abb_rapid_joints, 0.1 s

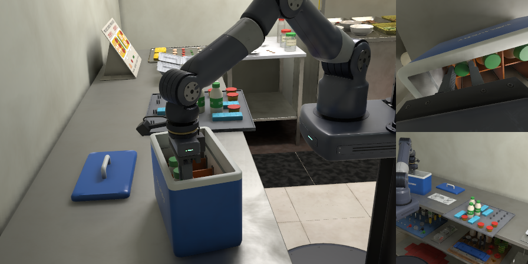R joints -37 61 50 0 68 26, 545 369 142, 0 0 -100, 20 -98 0, 30. Torso joints 582. Base. Camera 541 1224 629, -3 -92 -39, -100 5 -4
MoveAbsJ [-37.2,61.4,50.1,0.1,68.3,25.7], vmax, fine, tool0;
g_MoveTo 30.2;
Set_torso [581.7];
Set_base [0.0,0.0,0.0];

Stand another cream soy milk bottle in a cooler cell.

MoveAbsJ [-37.2,61.6,49.8,0.1,68.5,25.7], vmax, fine, tool0;
g_MoveTo 44.2;
Set_base [0.0,-0.1,0.0];
